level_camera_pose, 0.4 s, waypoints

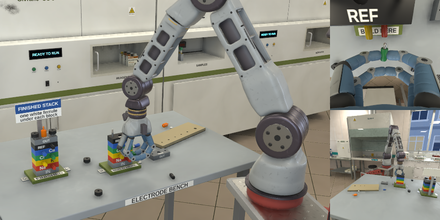R -73 633 1358, 0 100 0, 84 0 55, 6, tips 19 -13 130, 18 10 130, -18 6 130, -18 -6 130. Base. Camera 699, 1 32 95, 100 -3 0
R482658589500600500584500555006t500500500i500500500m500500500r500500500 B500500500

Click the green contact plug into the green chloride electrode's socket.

R481658591499600500584501555000t500512493i500482488m500484489r500516488
